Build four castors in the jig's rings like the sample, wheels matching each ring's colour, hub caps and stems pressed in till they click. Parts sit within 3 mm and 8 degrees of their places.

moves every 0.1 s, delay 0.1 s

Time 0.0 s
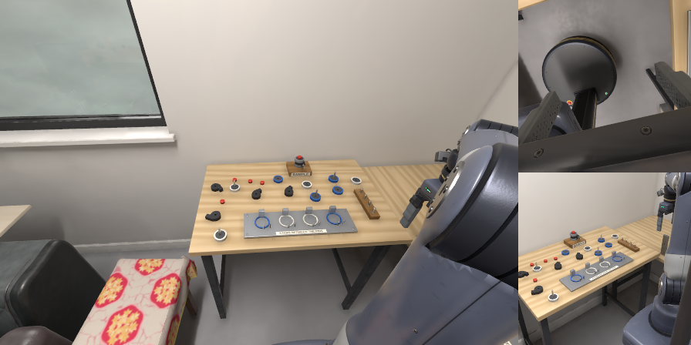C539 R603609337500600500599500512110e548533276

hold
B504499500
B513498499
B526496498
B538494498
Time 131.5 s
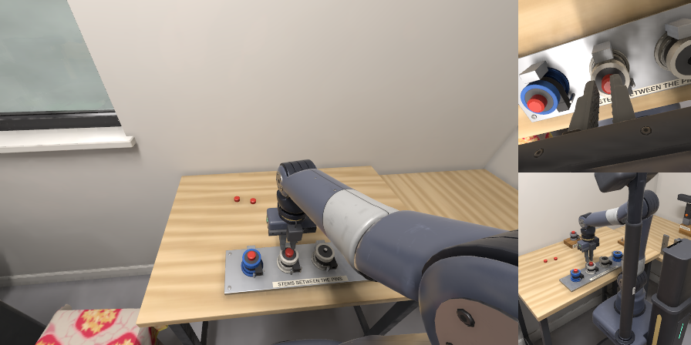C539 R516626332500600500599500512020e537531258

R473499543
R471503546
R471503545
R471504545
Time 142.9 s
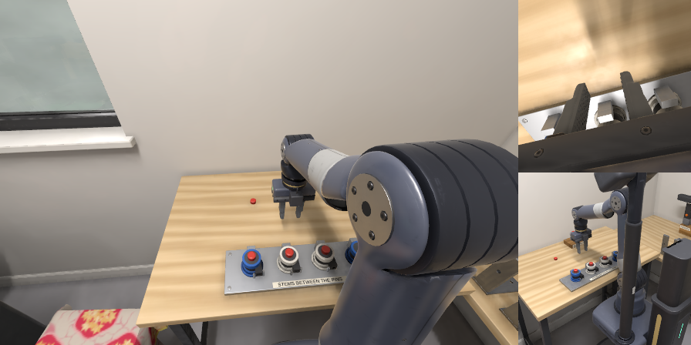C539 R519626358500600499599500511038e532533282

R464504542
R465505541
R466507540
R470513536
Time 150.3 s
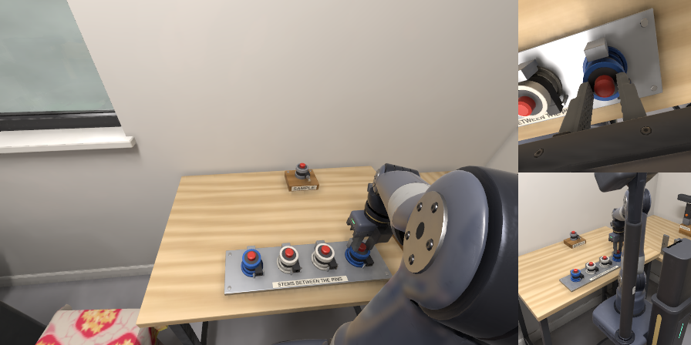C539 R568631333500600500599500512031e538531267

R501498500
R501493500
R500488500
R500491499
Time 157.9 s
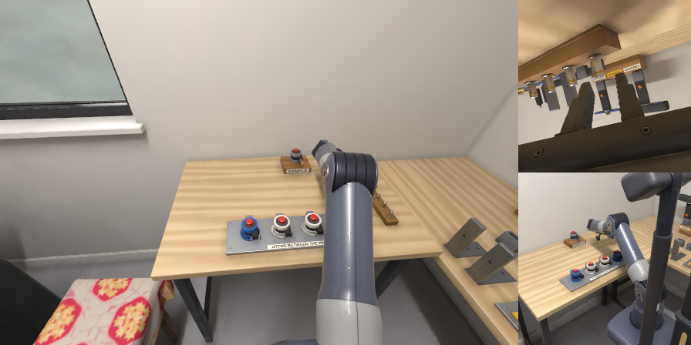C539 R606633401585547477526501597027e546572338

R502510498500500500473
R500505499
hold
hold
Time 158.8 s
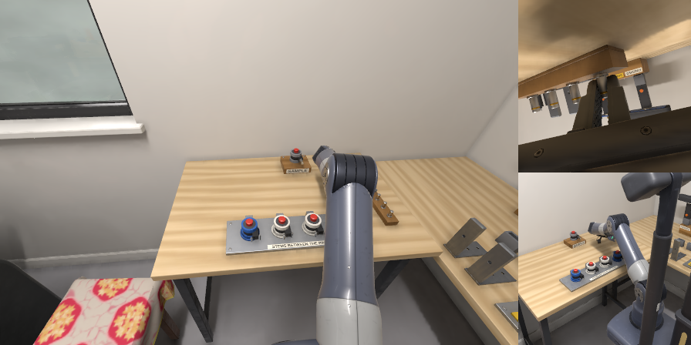C539 R607638400585547477526501597010e546574338

R499475498503504505500
R496472495504509511500
R491474486506513515500
R487481478508515518500
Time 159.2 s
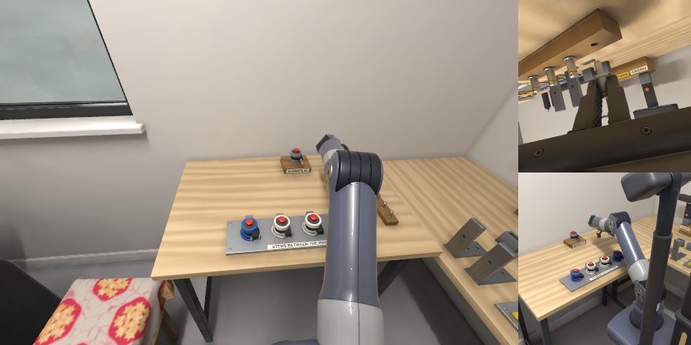C539 R606628399579555473532500595010e547570336

R484487472509516519500
R481493470510516518500
R480498469512516517500
R479500469513516517500
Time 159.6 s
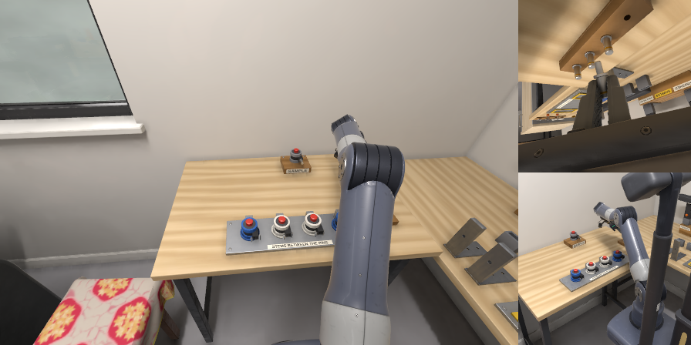C539 R599623388555577466553500585010e550560327

R480501469514516517500
R480501471514516516500
R481500471515516515500
R481499472516516513500
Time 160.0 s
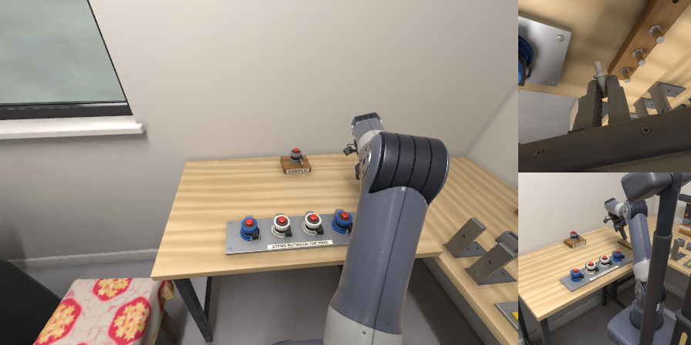C539 R591623375526593474572500570010e551548312

R481499472517516512500
R482499473518516511500
R483498474518516510500
R483498474519516509500
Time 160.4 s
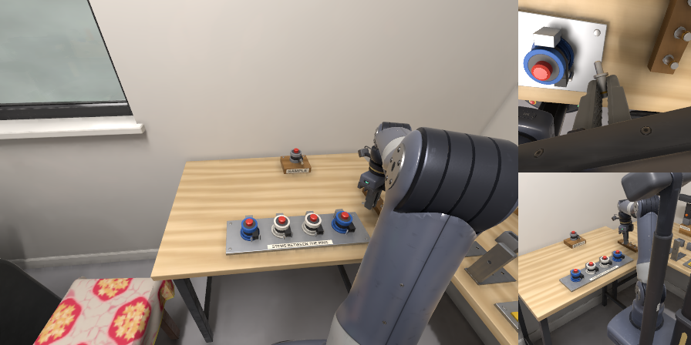C539 R583624363503600496586499550010e549537293

R483498473519515508500
R484499473519515507500
R485501474520516505500
R487504476519515504500
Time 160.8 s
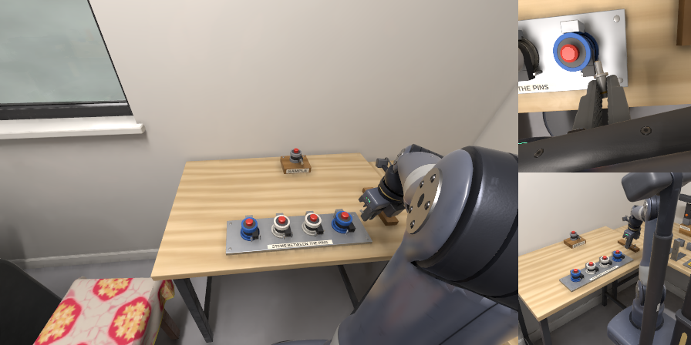C539 R576623352493596525596500528010e541531271

R490507481514510503500
R493510488507505501500
R497508494
R499503498500501500500
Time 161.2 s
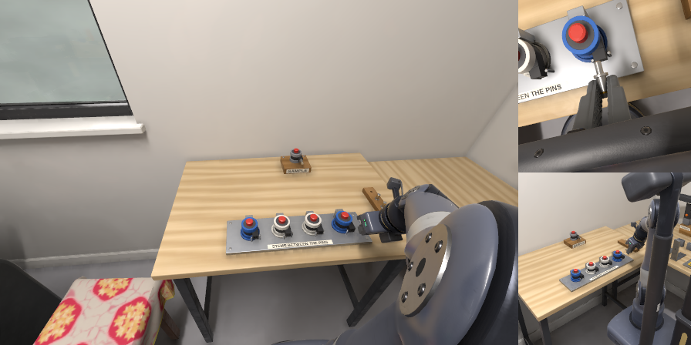C539 R571626344494588546599500512010e533531258

hold
hold
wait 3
R500500501
hold
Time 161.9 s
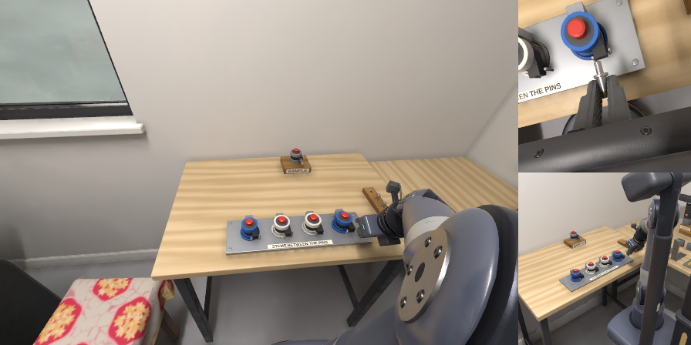C539 R571627343495588546599500511010e533531258

hold
hold
R500508501
R500517501
R500524502
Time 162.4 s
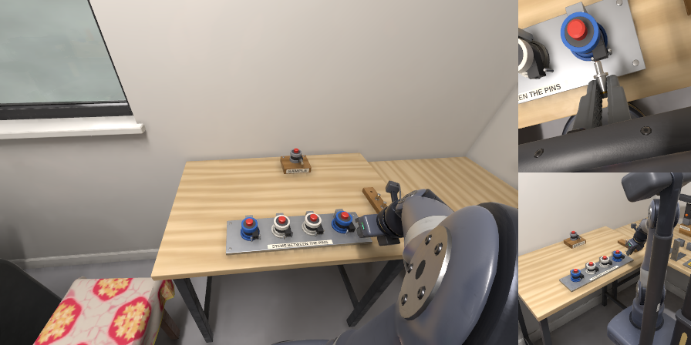C539 R571628344495588546599500511010e533531259

R500525503
R499520504
R499513505
R499507507
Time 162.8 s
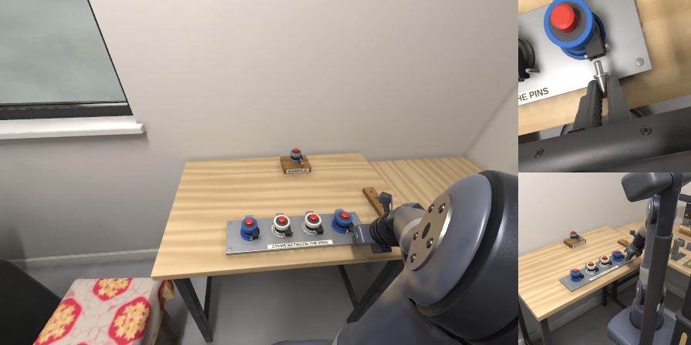C539 R571638345495588546599500512010e538531266

R499502507
R500499505
R500499503501499500500
hold
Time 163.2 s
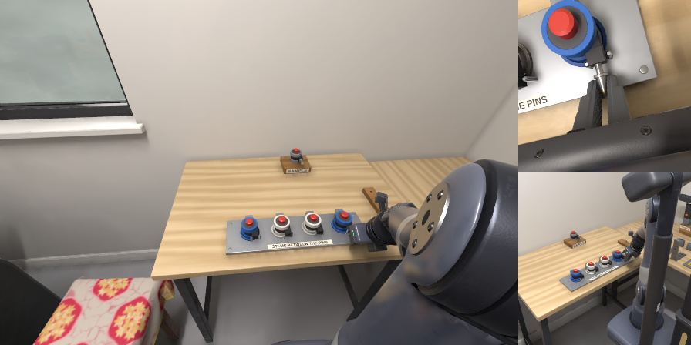C539 R570640347495588546599500511010e540531269

R500500499
hold
hold
hold
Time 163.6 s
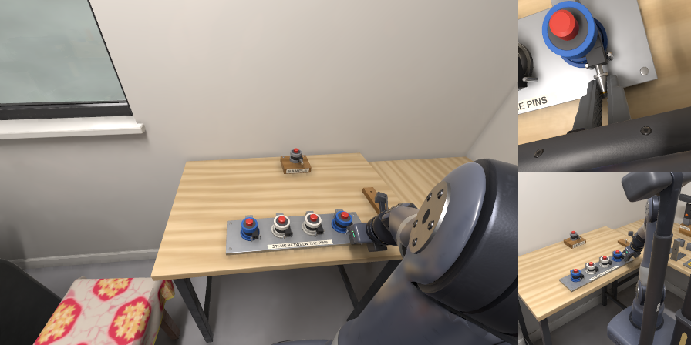C539 R570640348495588547599500512010e540531269

R500500505
R499500509
R499501509
R499501507
R499502508
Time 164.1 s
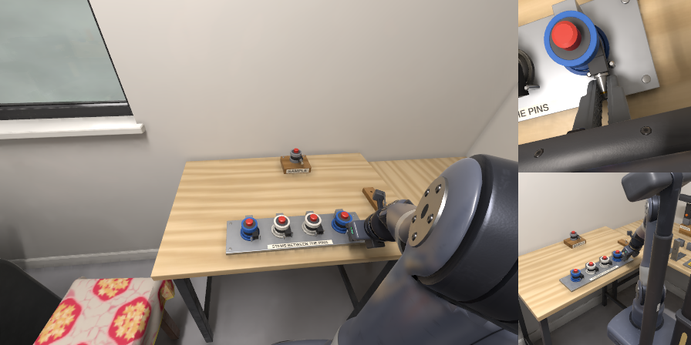C539 R570640350495588547599500512010e541531271

R499503509
R499503509
hold
hold
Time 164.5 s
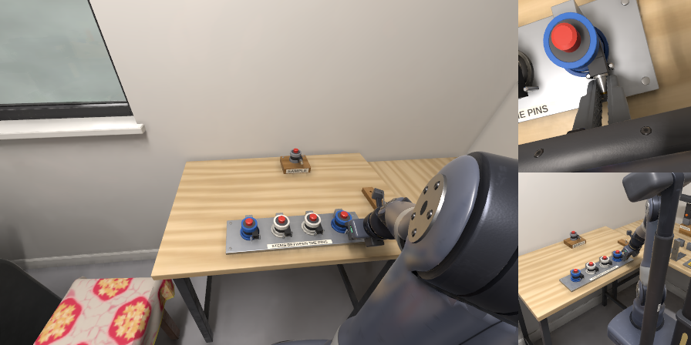C538 R570640351495589546599500512010e541531272

R499501504
R499499500501501501512
R499499500
R499499501501500500500
hold
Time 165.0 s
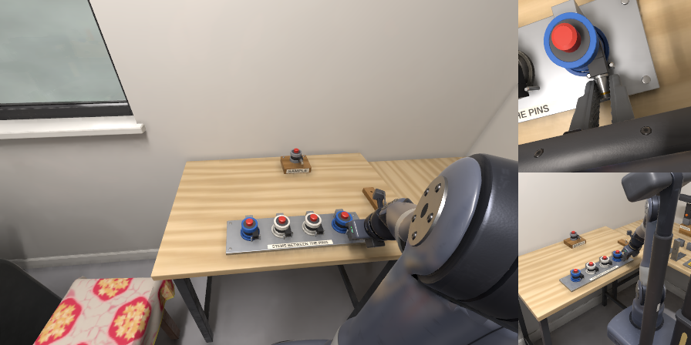C539 R570640350495588546599500512019e541531271

R500499499
R501493496
R501487493499500500505
R501481494497498500500
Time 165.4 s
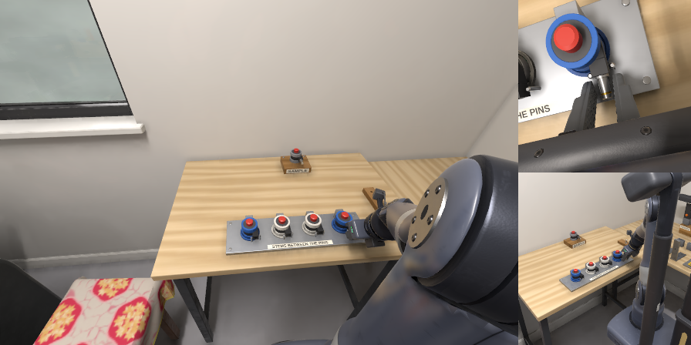C539 R570639350495588547599500512022e540531269

R502478497494495500500
R506483505488490498500
R510488512483487496500
R513493516481486495500
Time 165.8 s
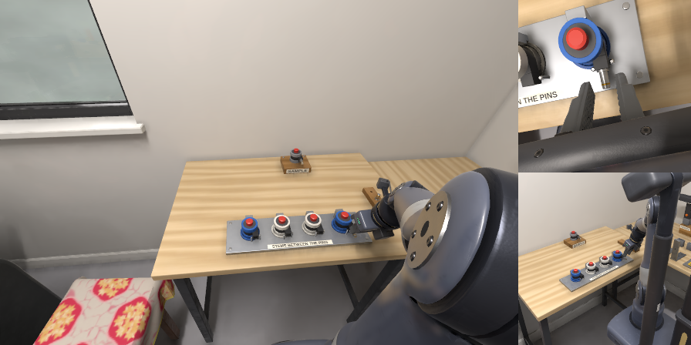C539 R572630349493593537598500520027e539531268

R514494517481485495500
R514496517482485494500
R515497517482485492500
R515497518483485491500
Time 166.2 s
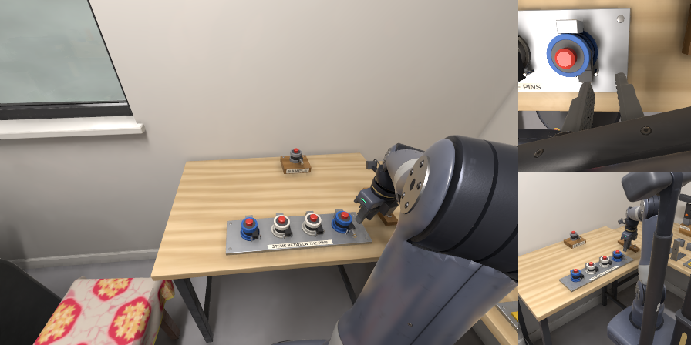C539 R577628356496600508591500541027e546534283

R516497519483485490500
R516497518484486489500
R517496519485486488500
R517496519485485488500
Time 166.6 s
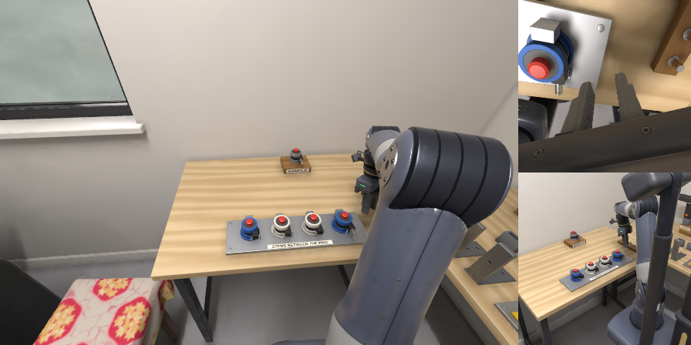C539 R584626364513598484580500560027e549540300

R517496519486485487500
R518495520487485485500
R518495521488485485500
R518496521488485484500
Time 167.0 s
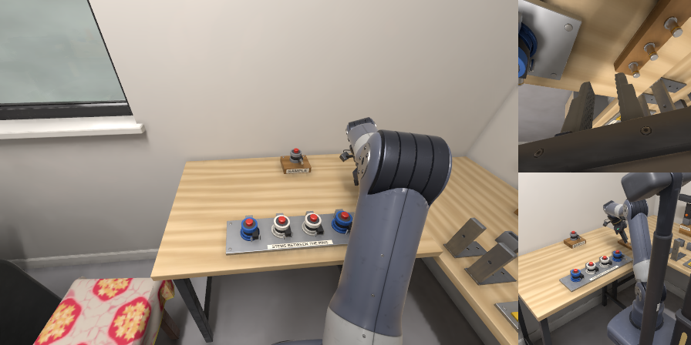C539 R591624373537588469564500577027e549548314

R518497521489485483500
R517499522490485483500
R516502522491485483500
R515508520492485482500
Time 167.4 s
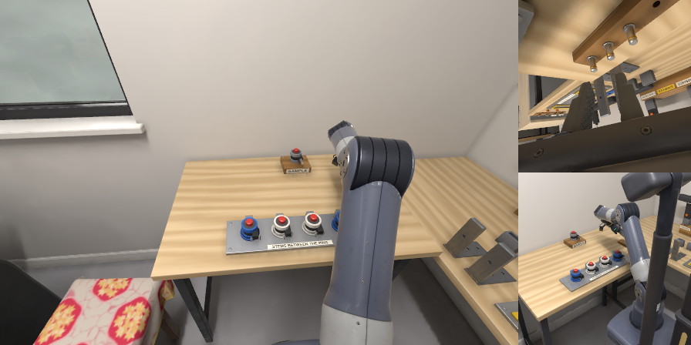C539 R599623383564570467546500589027e547556324

R513512516494486483500
R509514510496490488500
R504513504498494493500
R501509501
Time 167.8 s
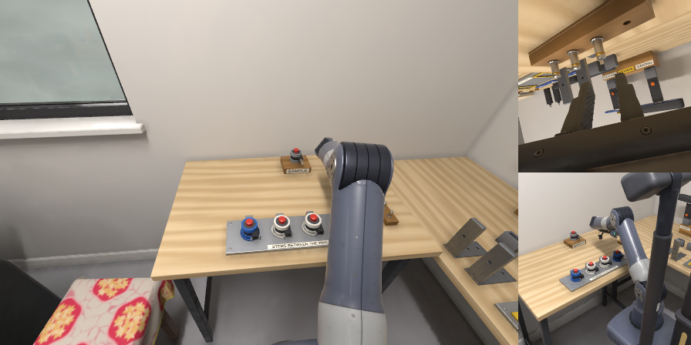C539 R604628391584549476528500596027e545562330

hold
hold
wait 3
R501499498
hold
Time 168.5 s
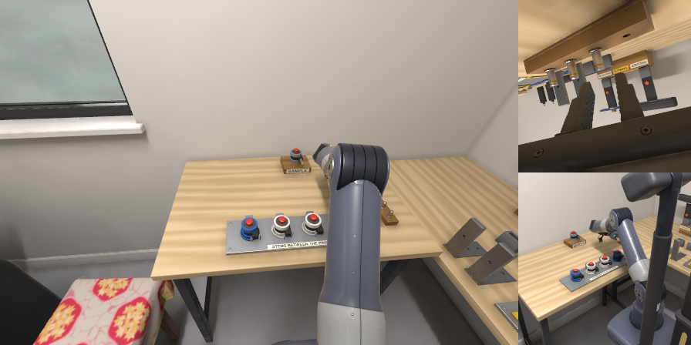C539 R604630391585547477526500597027e545563331

hold
hold
R503503498
R507507496
R509511496
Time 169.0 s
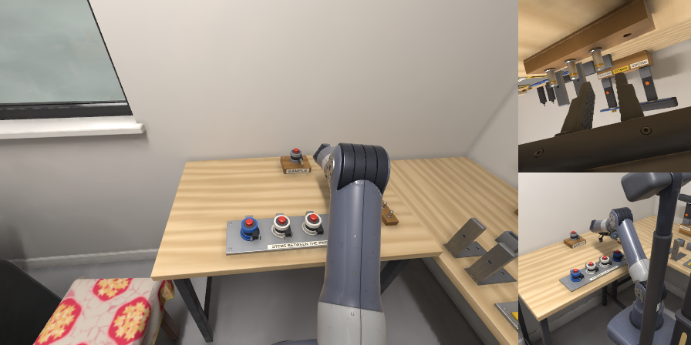C539 R605631391585547477526500597027e545563331

R508514497
R505513498
R502509499500500500473
R500505499
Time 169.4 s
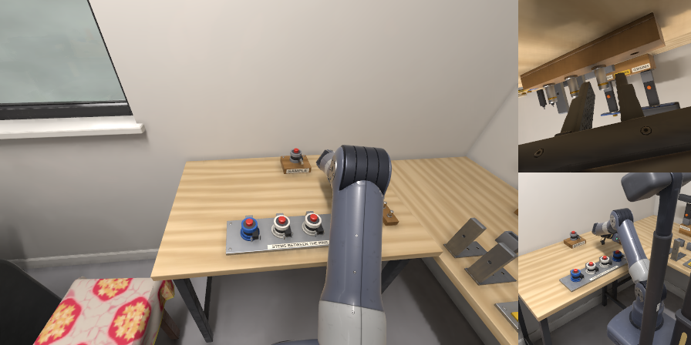C539 R608636390585547477526500597027e547565332

hold
hold
hold
hold
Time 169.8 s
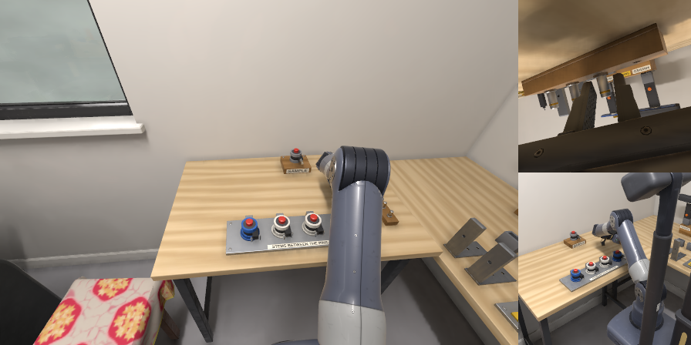C539 R608638390585547477526500597018e547566333

hold
hold
R500498499
R500491499
R499483498
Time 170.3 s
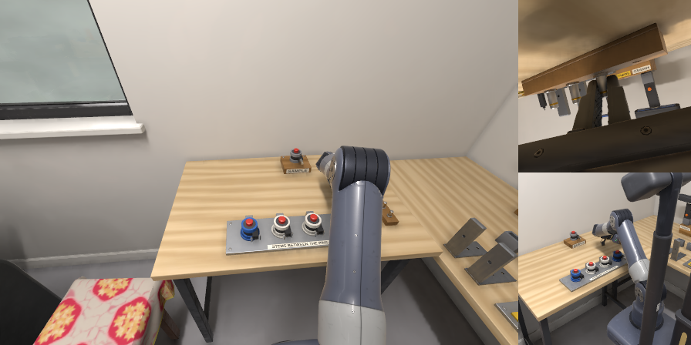C539 R608638390585547477526500597010e547566333

R494477494502504505500
R487475488504509511500
R479481480506513516500
R472488474508515518500
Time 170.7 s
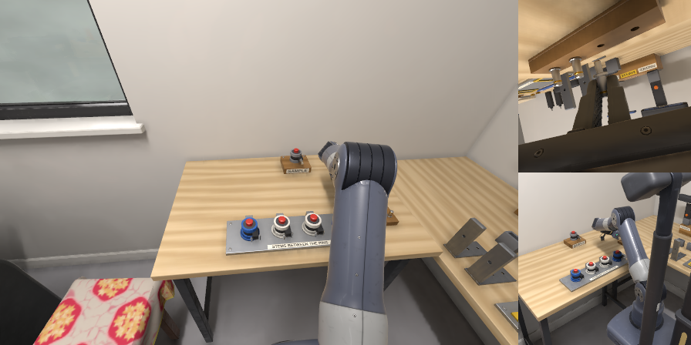C539 R605629387580554474532500595010e546560328

R469493473510516519500
R468495472511517519500
R467495473511517518500
R467495473512517517500
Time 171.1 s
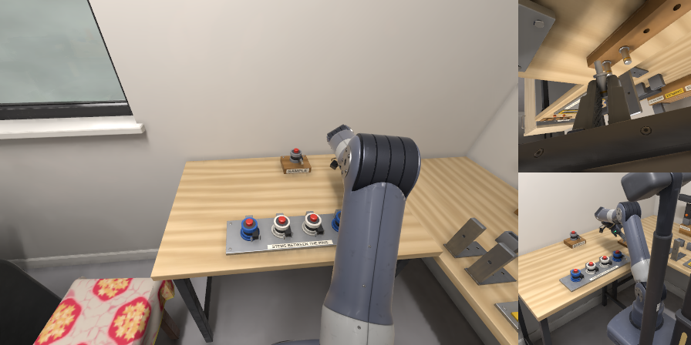C539 R593626376554577467552499585010e546551318

R468496474514516516500
R467495474515516516500
R467494475515516515500
R469494477516517514500
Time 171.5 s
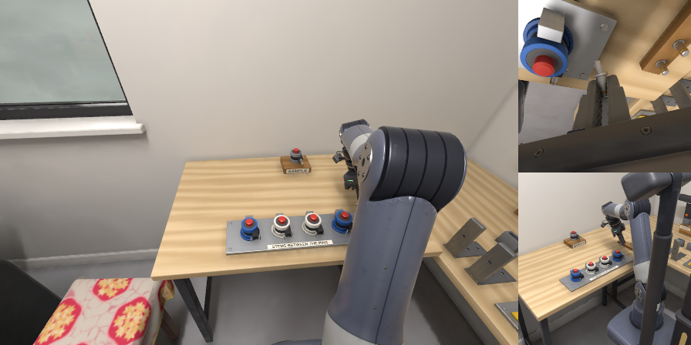C539 R579624365526593475571499570010e545541303

R469494477517517513500
R469493477518516512500
R469493478519516510500
R471493478519516509500
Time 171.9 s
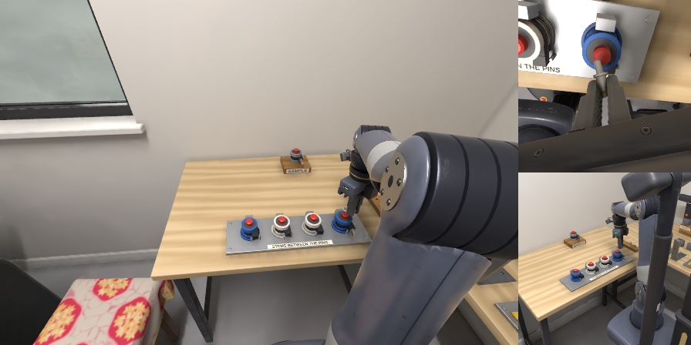C539 R565621355503600496586500550010e541533282

R471494478519516508500
R472498479520515507500
R474506480520515505500
R478512483519514504500
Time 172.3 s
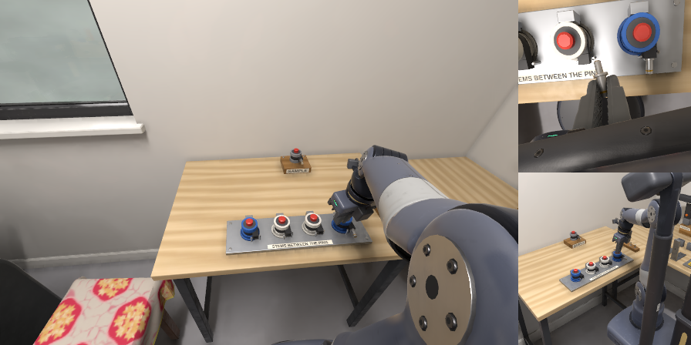C539 R553619345493596526596499528010e534531256

R486516489513510503500
R495516496507506501500
R499511500
hold
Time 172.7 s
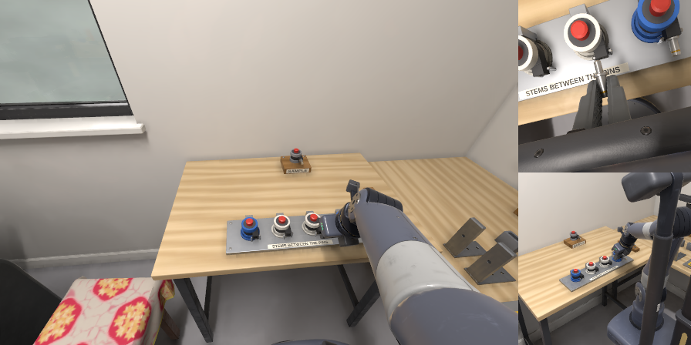C539 R546626340495588546599500512010e530533243

hold
hold
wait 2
R501501501
hold
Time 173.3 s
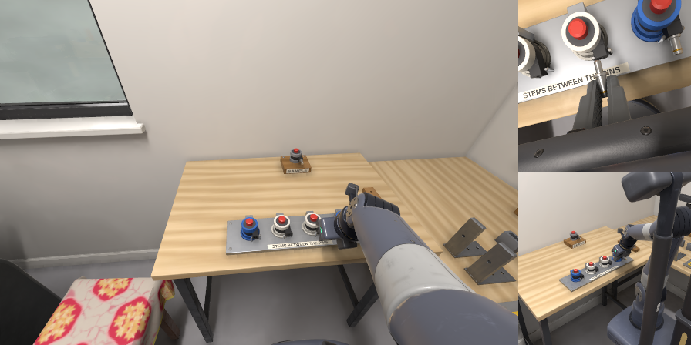C539 R546627340495588547599500512010e531533243

R500500501
hold
hold
R500506500
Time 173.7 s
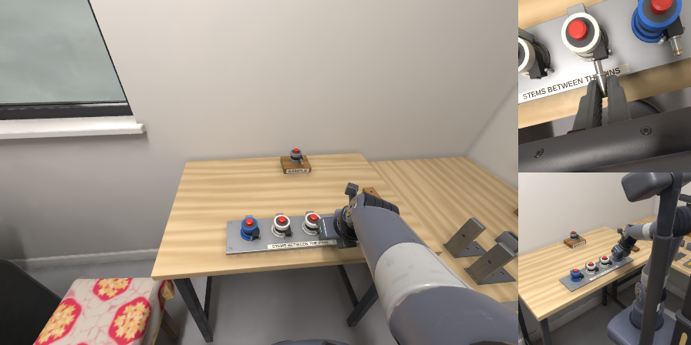C539 R546627341495588547599500512010e531533243

R500513501
R500518502
R500521501
R500521501
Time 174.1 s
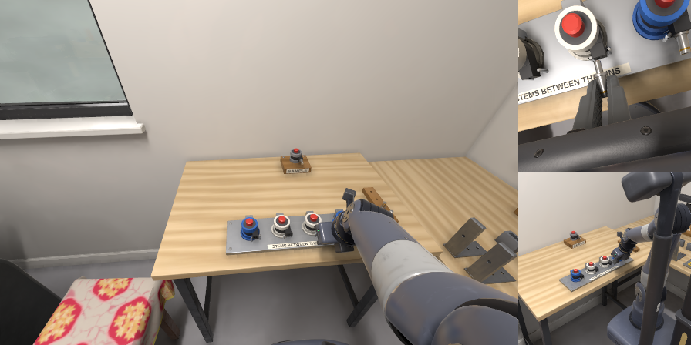C539 R546633341495588547599500512010e532532247

R500518503
R499512504
R499506506
R499502507
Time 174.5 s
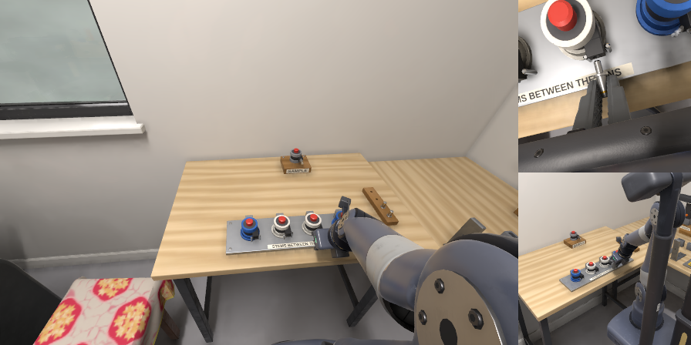C539 R546640343495588546599500512010e534531255

R500500506
R500499504
hold
hold
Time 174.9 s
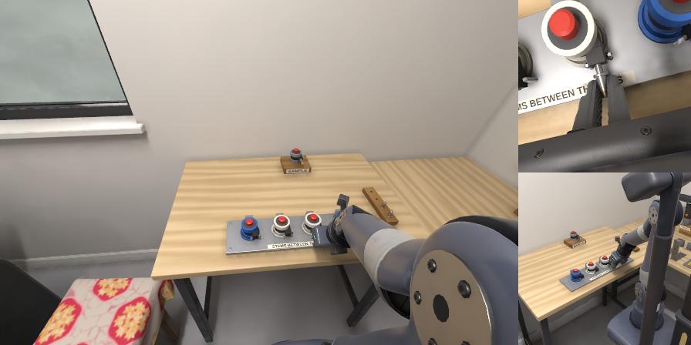C539 R546640345495588547599499512010e535531258

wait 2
R499500504
R499500508
R499501509
R499502508
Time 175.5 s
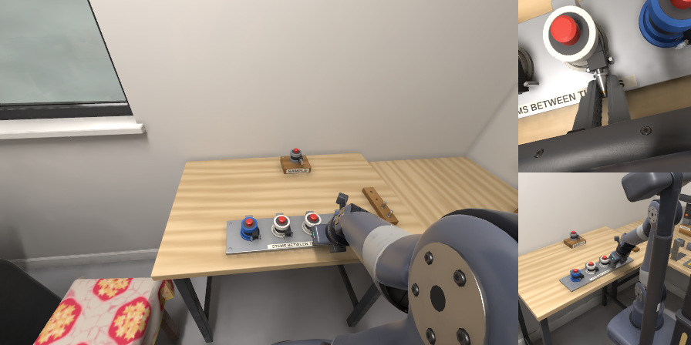C539 R545640346495588547599500511010e535531259

R499502508
R498503510
hold
R498502509
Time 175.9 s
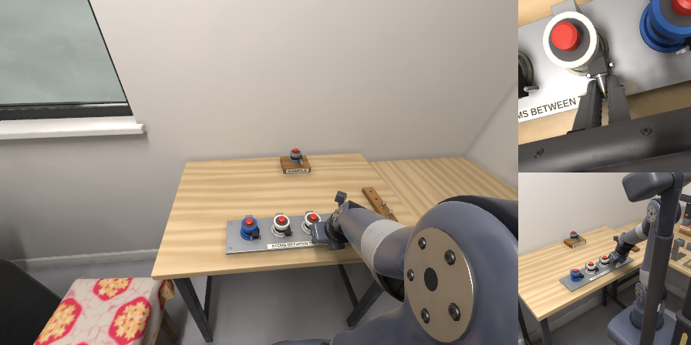C538 R545641348495589546599499512010e535531262

hold
hold
R498500504502500501500
R499499500502500501512
R499498500
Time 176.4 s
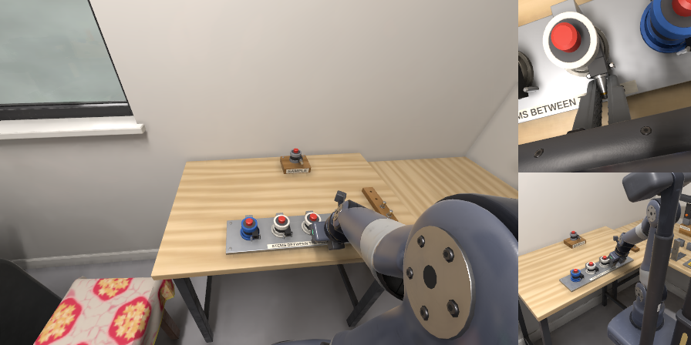C539 R545641348495589546599500512010e535531262

hold
hold
R500499499
R501493496
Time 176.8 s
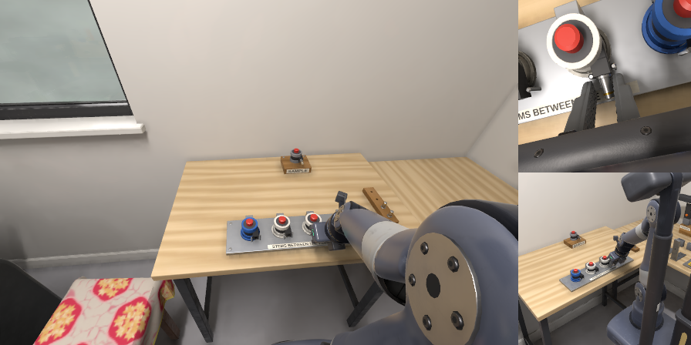C539 R545640348495588547599500512022e535531261

R501486491499499500505
R502482484496497499500
R505481479491494499500
R515484485485490498500
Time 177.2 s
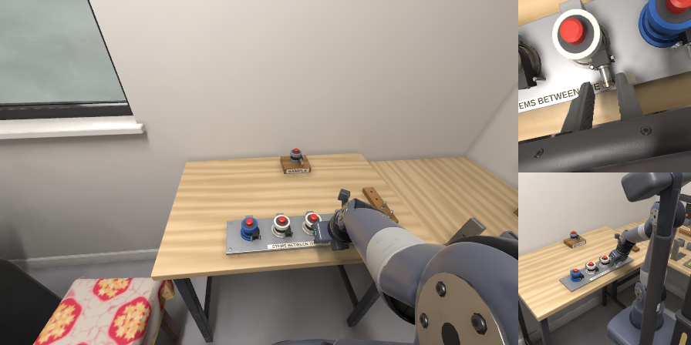C539 R546635344494589544599500514027e534531253

R525488496481487496500
R530494507479486495500
R531498515479486494500
R530500519480486492500
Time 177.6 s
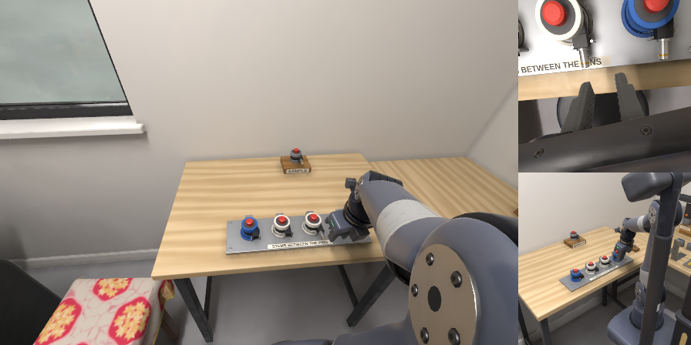C539 R555629341494598519595500531027e535531261

R529500520480486491500
R529500520481486490500
R530500520482486489500
R530499521482486488500
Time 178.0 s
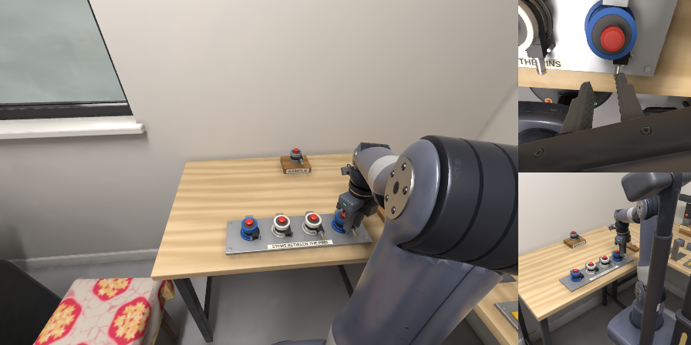C539 R567629350506599489586500551027e542534284

R531499521483486487500
R531498521484486486500
R531497522484486486500
R531497523485485485500
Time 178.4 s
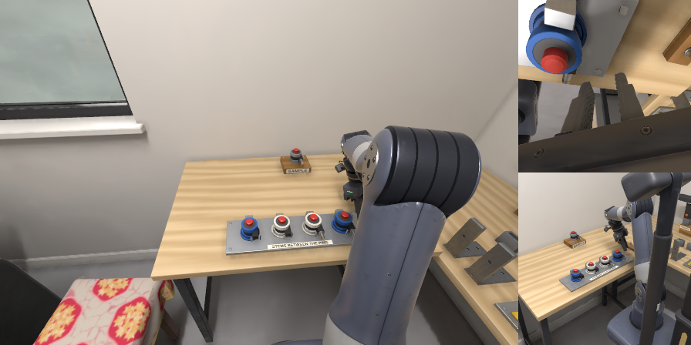C539 R581629359530590468574500568027e546541304

R531497522486485484500
R531497523487486483500
R532498524488486482500
R531500524489485481500
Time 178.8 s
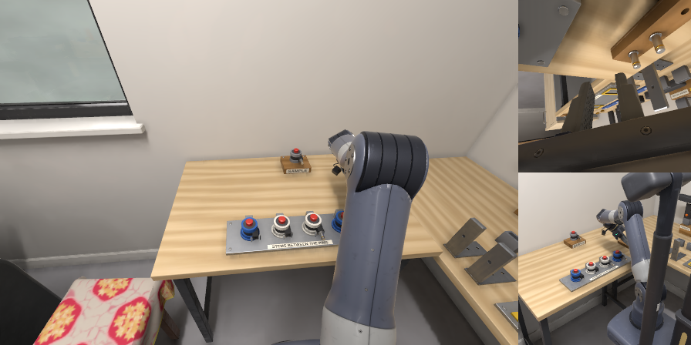C539 R594627370557571459557501582027e546551318

R528502523491486482500
R521507517494490488500
R513510510497494494500
R506507504499497497500
